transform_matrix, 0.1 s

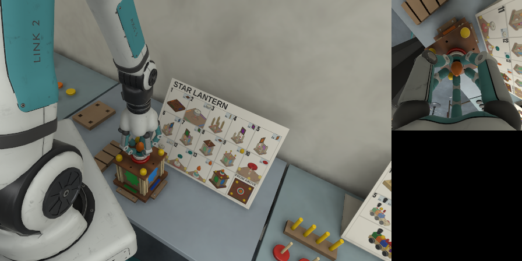R 320 187 180, 0 0 -100, 52 -86 0, 35, tips 0 -26 146, 24 -8 146, 15 20 146, -15 20 146, -24 -8 146. Base. Camera 99 -263 755, 50 51 -70, 79 -59 13
matrix: 0.857 0.515 -0.002 0.320 0.515 -0.857 0.004 0.187 0.000 -0.004 -1.000 0.180; gripper: 0.035; thumb: 0.000 -0.026 0.146; index: 0.024 -0.008 0.146; middle: 0.015 0.020 0.146; ring: -0.015 0.020 0.146; little: -0.024 -0.008 0.146
base: 0.000 0.000 0.000

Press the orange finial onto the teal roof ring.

matrix: 0.857 0.516 -0.001 0.320 0.516 -0.857 0.003 0.187 0.000 -0.004 -1.000 0.180; gripper: 0.038; index: 0.026 -0.008 0.146; middle: 0.016 0.022 0.146; ring: -0.016 0.022 0.146; little: -0.026 -0.009 0.146
